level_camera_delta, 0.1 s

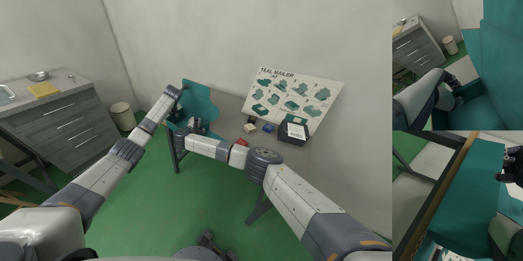R 41 503 560, 82 37 44, -48 1 88, 0, tips 17 36 106, 20 50 108, 6 45 61, -10 43 56, -22 41 51. L -129 488 651, 24 96 12, 75 -11 -65, 10, tips 15 -34 124, 23 -59 124, 7 -59 124, -10 -42 58, -22 -41 53. Base. Head 6 44. Camera 1341, 0 69 73, 100 0 0

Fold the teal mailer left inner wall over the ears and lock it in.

R507513502504500495500t503519488i504485487m500500501r500500500l501499501 L502505501511500514490t503474489i499510497m499510496r500499498l500499498 B500500500 E500500
